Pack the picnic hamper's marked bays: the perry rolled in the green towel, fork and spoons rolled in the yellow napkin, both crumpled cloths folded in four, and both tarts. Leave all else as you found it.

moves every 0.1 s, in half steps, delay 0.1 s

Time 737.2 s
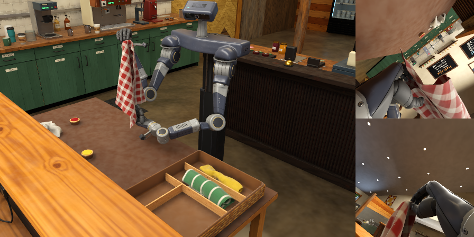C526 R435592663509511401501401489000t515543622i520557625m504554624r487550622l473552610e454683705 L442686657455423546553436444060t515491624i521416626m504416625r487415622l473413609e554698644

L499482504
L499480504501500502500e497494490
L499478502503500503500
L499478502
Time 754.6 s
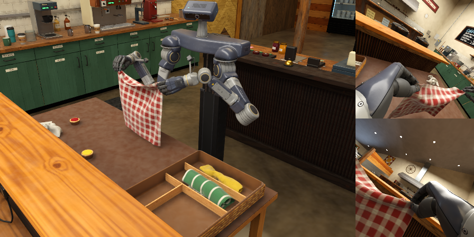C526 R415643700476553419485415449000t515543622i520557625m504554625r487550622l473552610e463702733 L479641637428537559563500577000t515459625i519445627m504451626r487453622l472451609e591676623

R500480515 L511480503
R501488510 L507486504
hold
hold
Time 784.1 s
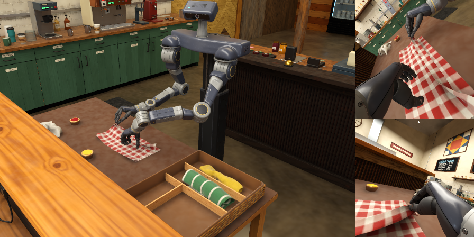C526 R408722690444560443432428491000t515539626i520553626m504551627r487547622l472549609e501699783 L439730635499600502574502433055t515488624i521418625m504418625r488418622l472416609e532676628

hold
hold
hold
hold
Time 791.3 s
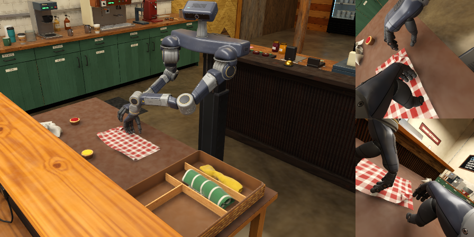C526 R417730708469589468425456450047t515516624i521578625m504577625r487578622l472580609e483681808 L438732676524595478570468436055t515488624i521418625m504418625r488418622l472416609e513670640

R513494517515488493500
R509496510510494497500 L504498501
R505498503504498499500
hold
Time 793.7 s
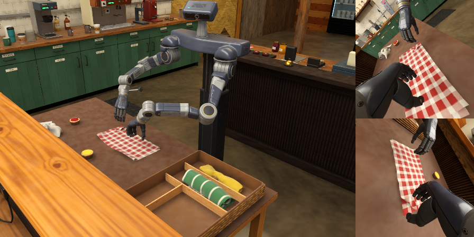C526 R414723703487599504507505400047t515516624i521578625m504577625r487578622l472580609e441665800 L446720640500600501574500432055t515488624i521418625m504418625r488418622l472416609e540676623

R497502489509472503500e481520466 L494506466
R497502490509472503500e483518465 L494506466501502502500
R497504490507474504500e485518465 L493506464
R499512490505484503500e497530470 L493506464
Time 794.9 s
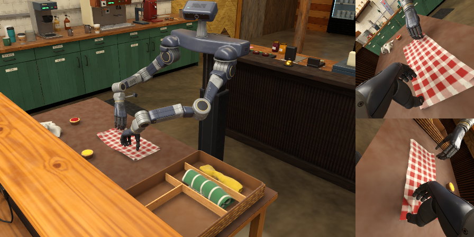C526 R412733697482598508535514407047t515516624i521578625m504577625r487578622l472580609e441680786 L442724621499600501572501430055t515488624i521418625m504418625r488418622l472416609e532669623

R491500517
R490498522
R490496522
R491494519
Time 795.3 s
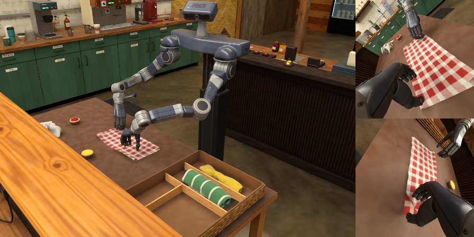C526 R410734701482598508535514407047t515516624i521578625m504577625r487578622l472580609e442680788 L442724621499600500572501430055t515488624i521418625m504418625r488418622l472416609e532669623

R493492519
R493490519
R493488517
R494490516
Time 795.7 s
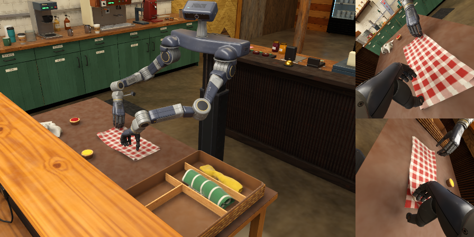C526 R407733705482598508535514407047t515516624i521578625m504577625r487578622l472580609e443679790 L442724621499600500572501430055t515488624i521418625m504418625r488418622l472416609e532669623

R495492518e509508502
R493494519e514514498
R493494519e512512498
R494498521
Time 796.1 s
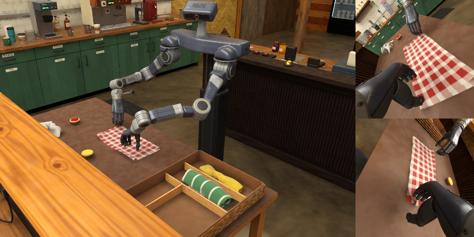C526 R405731709482598508535513407047t515516624i521578625m504577625r487578622l472580609e445680792 L442724621499600500572501430055t515488624i521418625m504418625r488418622l472416609e532669623

R494504523
R494506523
R494504523
R495504525
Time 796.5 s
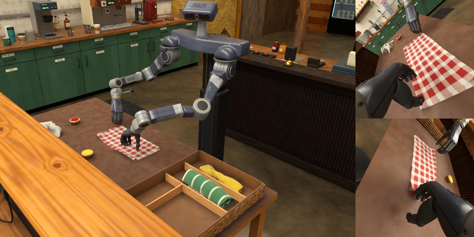C526 R403732714482598508535514407047t515516624i521578625m504577625r487578622l472580609e448680793 L442724621499600501572501430055t515488624i521418625m504418625r488418622l472416609e532669623

R493504525
R493502525
R492502523
R498500513
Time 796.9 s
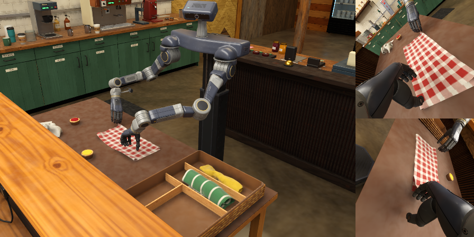C526 R401733719482598508535514407047t515516624i521578625m504577625r487578622l472580609e449680795 L442724621499600500572501430055t515488624i521418625m504418625r488418622l472416609e532669623

R501498504
hold
hold
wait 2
R505494517t500496500i500504500m500505500r500504500l500504500 L501500498501506502500
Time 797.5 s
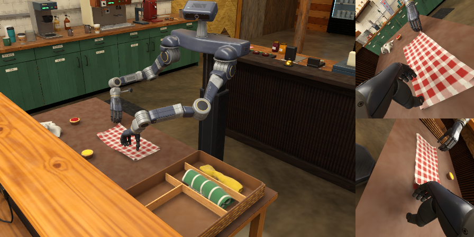C526 R401734721482598508535514407047t515516624i521578625m504577625r487578622l472580609e450680796 L442724621499600500572501430055t515488624i521418625m504418625r488418622l472416609e532669623

R507486529 L502500493499510502500
R507454517 L502500491499510502500
R508422493l500501500e488496495 L502500491499510502500
R512410471e475500480 L502502491499510502500
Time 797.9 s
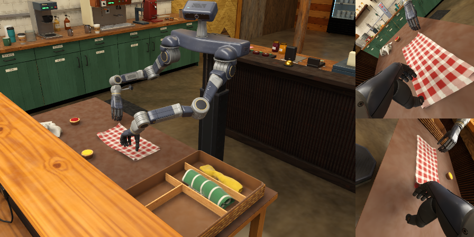C526 R401729725482598508535513407054t515512624i521582625m504582625r487582622l472584609e451678798 L441724620498600500568501426055t515488624i521418625m504418625r488418622l472416609e529668624

R515416460e469502472 L503502491499510502500
R511448474e478504477
L502498499498502501500
R502498501
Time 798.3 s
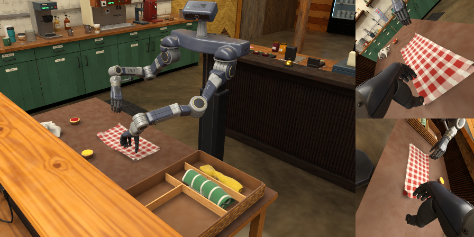C526 R403712718482598508535514407055t515512624i521582625m504582625r487582622l472584609e447679794 L441725618497600500563502422055t515488624i521418625m504418625r488418622l472416609e527667624

hold
hold
R506498494
R518498484497500497500
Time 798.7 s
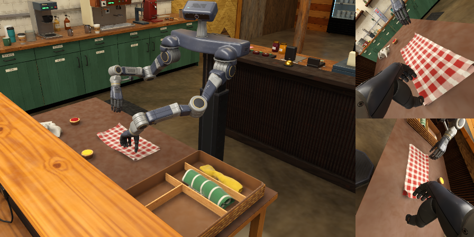C526 R403712719482598508535514407055t515512624i521582625m504582625r487582622l472584609e447679794 L441725618497600499562501422055t515488624i521418625m504418625r488418622l472416609e527667624

R533496471493502492500
R548496458490504486500e503510491
R563494447486504481500e505514488
R580494438484504476500e508520485
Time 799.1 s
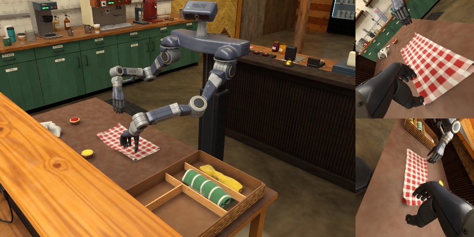C526 R412712711490600502534505406055t515512624i521582625m504582625r487582622l472584609e448682792 L441724618497600499562501422055t515488624i521418625m504418625r488418622l472416609e527666624

R595498436485508471500e516526483
R602510442490514467500e528534483
R591526456496518472500e542538485
R575546471502522480500e554540486
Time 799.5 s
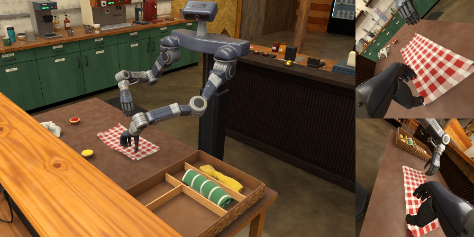C526 R430713698510599494527491404055t515512624i521582625m504582625r487582622l472584609e452687789 L441725618497600499562501422055t515488624i521418625m504418625r488418622l472416609e527667624

R559560482509526489500e562542485
R549560481511526495500e565540480
R544552472508526498500e567538471
R542538460504526501500e566538463
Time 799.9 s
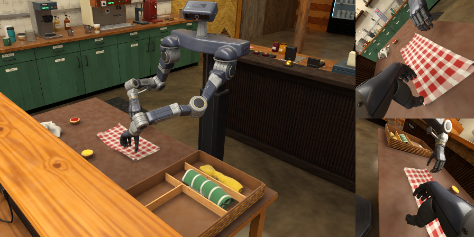C526 R444725693519598496508494400055t515512624i521582625m504582625r487582622l472584609e466696786 L441725618497600499562501422055t515488624i521418625m504418625r488418622l472416609e527667624

R539522449499528504500e566536455
R533502436496528507500e563534445
R525484425492526509500e556530435
R525478425491524505500e548524431
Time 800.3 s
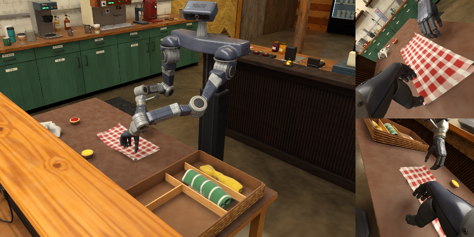C526 R452730681516598492487494401055t515512624i521582625m504582625r487582622l472584609e480703777 L441725618497600499562501422055t515488624i521418625m504418625r488418622l472416609e527667624

R534484431496520499500e537518435
R545496442504514493500e525512438
R554506450509508487500e516508443
R553506455509506489500
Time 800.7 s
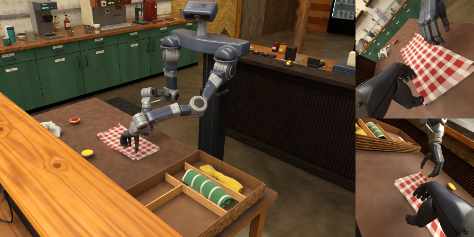C526 R460727665515598487471492404055t515512624i521582625m504582625r487582622l472584609e489708762 L441725618497600499562501422055t515488624i521418625m504418625r488418622l472416609e527666624

R547502456510506493500
R539496457511508495500e500502446
R530490460510508499500e491500448
R516486462507510504500e484500448
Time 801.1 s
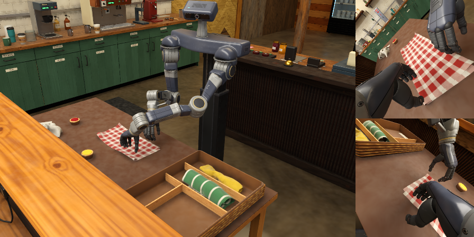C526 R471728655522597494466502406055t515512624i521582625m504582625r487582622l472584609e490708751 L441725618496600499562501422055t515488624i521418625m504418625r488418622l472416609e527666624

R510486464506510506500e484498453
R503484468507510508500e480496456
R498482471505510511500e479494458
R491482476504510513500e477492465
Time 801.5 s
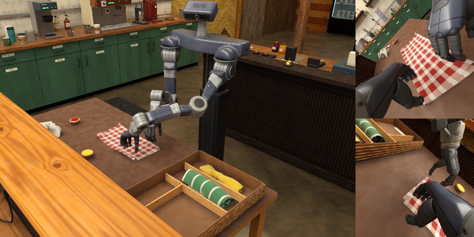C526 R472724646516599499457506410055t515512624i521582625m504582625r487582622l472584609e485708738 L441725618496600499562501422055t515488624i521418625m504418625r488418622l472416609e527667624

R488482481504512513500e476492470
R485484484502512514500e477492472
R483486486502510512500e478494475
R482486489501508510500e479492479
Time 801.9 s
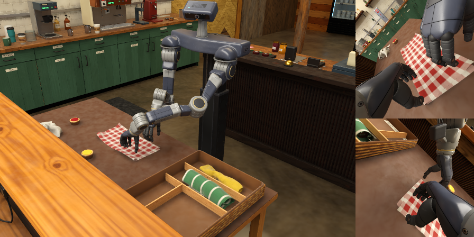C526 R469721642506600501450504414055t515512624i521582625m504582625r487582622l472584609e481706734 L441725618496600499562501422055t515488624i521418625m504418625r488418622l472416609e527667624

R485488492501508510500e483492484
R488490495501506510500e486494488
R491492497500504506500e489496491
R494494500499502504500e494498494
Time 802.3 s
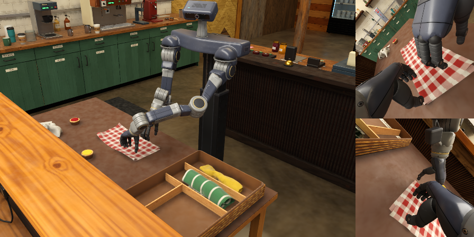C526 R465719640498600501445500417055t515512624i521582625m504582625r487582622l472584609e477705730 L441725618496600499562501422055t515488624i521418625m504418625r488418622l472416609e527666624

R498498501501502502500
hold
hold
R501514498 L501506502
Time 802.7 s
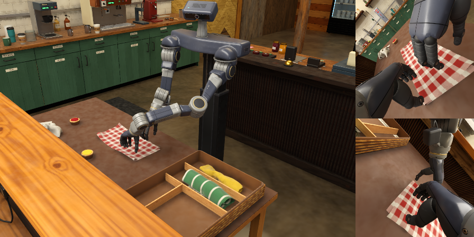C526 R464718639497600502443500418055t515512624i521582625m504582625r487582622l472584609e477705729 L441725618496600499562501422055t515488624i521418625m504418625r488418622l472416609e527667624

R500528494 L499512504
R500534494 L500514506
R502536493498500501500 L499514504
R502534491 L499516504
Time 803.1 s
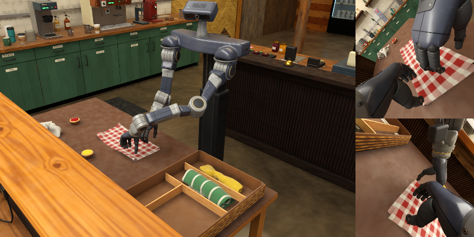C526 R464723638497600502443500418055t515512624i521582625m504582625r487582622l472584609e477705730 L441727618496600499562501422055t515488624i521418625m504418625r488418622l472416609e526667625

R502530491 L500514506
R501518498 L501508504
hold
R501500502
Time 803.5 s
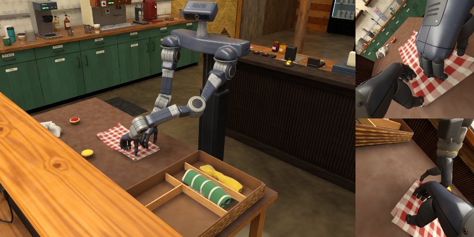C526 R464730636497600501443499418055t515512624i521582625m504582625r487582622l472584609e478705732 L440730619497600499562501422055t515488624i521418625m504418625r488418622l472416609e525668626

hold
hold
hold
L501498504
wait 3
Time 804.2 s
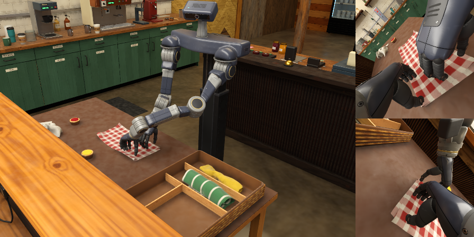C526 R464730636497600501443499418055t515512624i521582625m504582625r487582622l472584609e478705732 L440730619496600499562501422055t515488624i521418625m504418625r488418622l472416609e525668626

R501510502 L503508503
R501520502 L503520503
R501524502 L501526504
R501524502 L501522504
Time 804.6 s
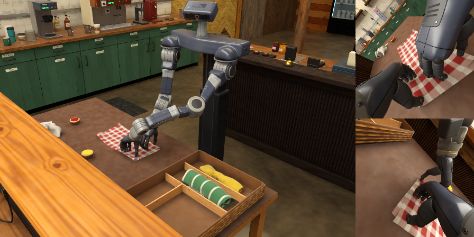C526 R464733636497600501443499418055t515512624i521582625m504582625r487582622l472584609e478706732 L440733619497600499563501422055t515488624i521418625m504418625r488418622l472416609e524668627

R501516502 L501514502
R501508502 L502506501
R502504501 L501502502
R502504501 L502504501
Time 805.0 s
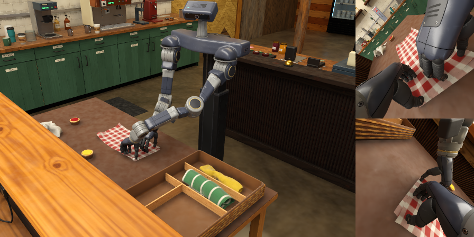C526 R464736636497600501443499418055t515512624i521582625m504582625r487582622l472584609e479706734 L440736619496600499562501422055t515488624i521418625m504418625r488418622l472416609e523669629

hold
hold
hold
R500502500t501504500i500497500m500496500r500497500l500496500 L501502504t499496500i500503500m500503500r500503500l500503500
R498502499t501512500i500488500m500488500r500488500l500488500 L500502506t499488500i500512500m500511500r500512500l500511500
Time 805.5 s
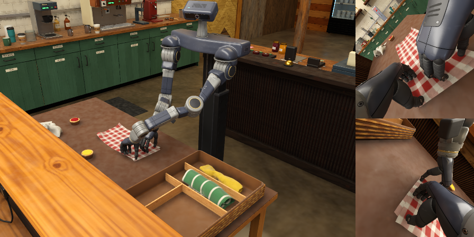C526 R464737636497600501443499418055t514512624i521582625m504582625r487582622l472584609e479706734 L440736619497600499563501422055t515489624i521418625m504418625r488418622l472416609e522668629

R497502497i500488500m500488500r500488500l500488500 L500502506i500512500m500512500r500512500l500511500
R497502497t500511500i500488500m500488500r500488500l500489500 L500502506t500489500i500511500m500512500r500512500l500511500
R497502497t500510500i500495500m500494500r500494500 L500502506t501490500i500504500m500505500r500505500l500505500
R497502497t500505500i500495500m500496500r500496500 L500502506t501495500i500504500m500505500r500504500l500505500
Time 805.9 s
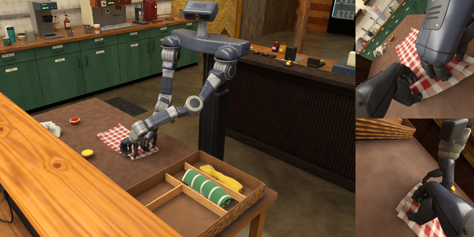C526 R463736635497600501443499418031t515522624i521568625m504568626r487568622l472569609e478706733 L439736620496600499563501422032t514478624i521431625m504431625r488432622l472429609e522668629

R498502499498500501500t500504500 L500502506t501496500i500503500
R498504499i500498500r500496500l501496500 L500502506502500501500t501496499i500501500m500501500r500505500l500505500
R498504499t501511498i500495499m500496499r500494500l501494500 L500502506t501487497i500506499m500503499r500505500l500505500
R497504497t502519495i500491498m501494498 L498504509t502479494i500510497m500505498
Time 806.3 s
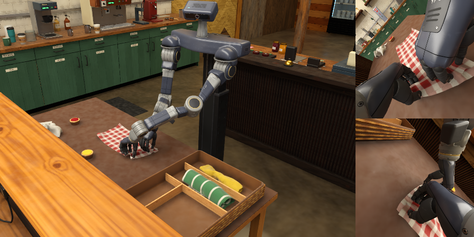C526 R463736634497600500443498418025t514525625i521565625m504565625r487564622l472566609e478706732 L439736620496600499563502422024t515473624i521434625m504434625r488436622l472434609e522669630

R497504497t502518494i500491497m501494498r500496500l500496500 L498502507t502480493i500510497m500506498
R498502499t501508498i500495499r500497500l500497500 L499500504t501489496r500502500l500502500
Rt500499501i500499500m500499501 L501498504t500499500i500502500m500502500r500502500l500502500
Rt500496502r500498500l500498500 Lt499503502i500500501m500500501l500502500
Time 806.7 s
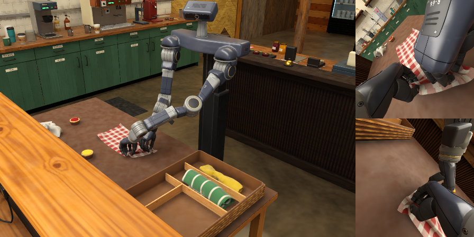C526 R462737633497600500443498418005t516539621i521559624m505559624r487558622l473560609e478705732 L438737621496600500562502422003t517458620i521441623m504439623r488440622l472438609e521669630

Rt499496502r500498500l500498500 Lt499504502r500502500l500502500
Rt499496501r500498500l500498500 Lt499504502m500500501r500502500l500502500
Ri500500501 Lt499504502i500499501r500502500l500502500
Rt499497501i500501501r500498499l500499500 Lt499504502r500502500l500502500
Rt500497501
Rl500499500 Lm500501500r500502500l500502500
Rr500499500
hold
Rt500502500i500499500m500498500 Lt500499500i500502500m500502500r500501500
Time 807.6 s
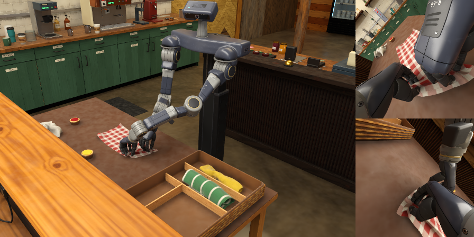C526 R462737633497600500443498418009t516535623i521559625m504559625r487555621l472557609e478705732 L438736622496600500562502422007t515463623i521441625m504440625r488445622l472443609e521669630

Rt501511497i500494498m500496499 Lt501490496i500507498m500504499
R500502500499500502500t502520492i499489496m500494498 Lt502480492i499512496m501507498r500501500l500501500
Rt502523490i499486495m500493497r500499500l500499500 L501500504t502478490i499512495m501507497r500501500
R500500500 Li499512495r500501500
Rr500499500l500499500 Lt502479490r500502500l500501500
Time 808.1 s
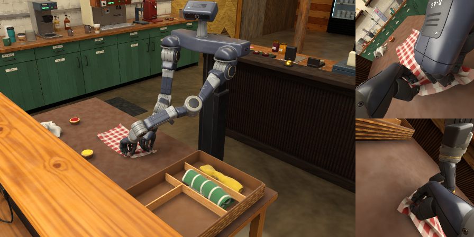C526 R462737633495600499443497418002t516540622i520558624m504557624r487554622l472556609e478705732 L438737622496600500562502422001t516459622i520443624m505443624r488445622l472444609e521669630

Ri500486495m500493498r500498500l500498500 Li500513495
Rt502521491 L501500504t502479490m500507497l500501500
R500502500m500492497
Ri499485495m501492497r500498500l500499500 Lt502478490l500501500
Rt502522490i499485494l500499500
Rl500499500
Rt502523490i499485494m500492497r500498500l500499500 Li499514495r500502499
R501498504m500492496 L501496502
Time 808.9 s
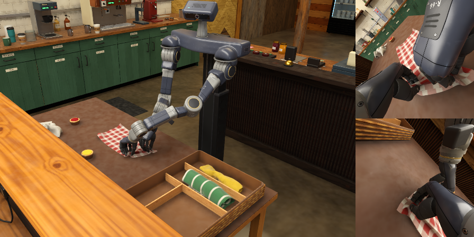C526 R461737633495600499443497418001t516540623i521557625m504555625r487552622l472553609e478705731 L438737622496600500563502422001t516459622i521443625m504443624r488446622l473446609e521669630

R503486503 L501486502
R506476505t502524489m501491496l500499500 L501476502m500507498r500502500l500501500
R507466508i499484493r501498499 L501468502
R508464512 L501466504t502477489i498514494m500507497
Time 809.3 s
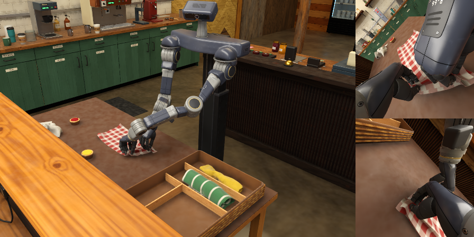C526 R462732633495600499443497418001t516540623i521557625m505555626r487551623l472552609e478705731 L438733622496600500562502422001t517459623i522444625m504444625r487447622l473446609e523668629

R508464512 L499468504
R509472510 L497472503
R508486506 Lm500507497
R506496505i498483494 L498494501
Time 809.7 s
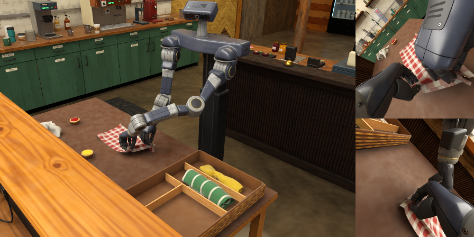C526 R462727635495600499443497418001t516540623i522557625m505556626r487552623l472552609e477705731 L438728623496600500562502422000t517459623i521444625m504445625r487448622l473447609e524668628

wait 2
Rl500499500
Rm500489495
Rt502524489
Rr500498499
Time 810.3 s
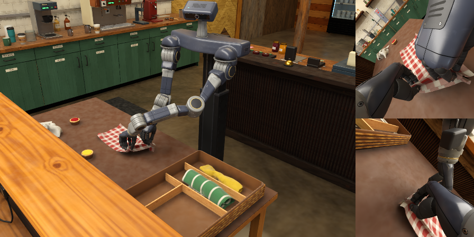C526 R462726635495600499443497418001t516541623i521558626m504556626r487551622l472551609e477705731 L438728623496600500562502422000t517459623i521444625m504445625r487448622l473447609e524668628

Re487498498
Ri499482492e472494498 Le495490497
Rr500498500e466492498
R505500503e464490498
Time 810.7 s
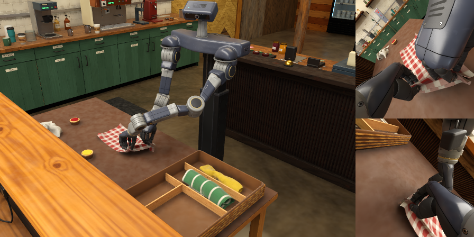C526 R462726635495600499443497418001t516541623i522558626m504556626r487550622l472551609e475705731 L438728623496600500562502422000t517459623i521444625m504445625r487448622l473447609e524667627

Re460490498
Re457488496
Re455484495 L500496500
Re453480496
